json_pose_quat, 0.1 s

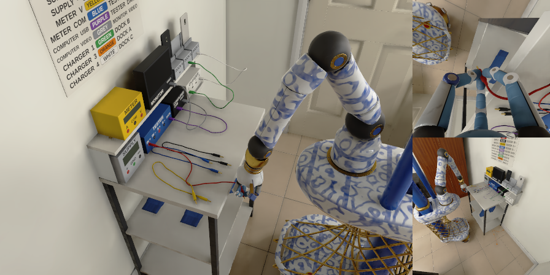R 379 197 814, 19 -4 -98, 97 -14 19, 4, tips 0 -8 145, 10 5 146, -10 5 145. Base. Camera 180 912 1749, 31 -67 -67, -92 -38 -4
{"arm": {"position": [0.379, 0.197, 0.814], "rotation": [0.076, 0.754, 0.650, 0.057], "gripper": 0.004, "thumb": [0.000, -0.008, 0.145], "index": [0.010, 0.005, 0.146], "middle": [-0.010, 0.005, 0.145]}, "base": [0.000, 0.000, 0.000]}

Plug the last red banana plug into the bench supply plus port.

{"arm": {"position": [0.364, 0.214, 0.862], "rotation": [0.037, 0.839, 0.537, 0.079], "gripper": 0.000, "thumb": [0.000, 0.004, 0.138], "index": [-0.009, -0.005, 0.133], "middle": [0.008, -0.005, 0.133]}}
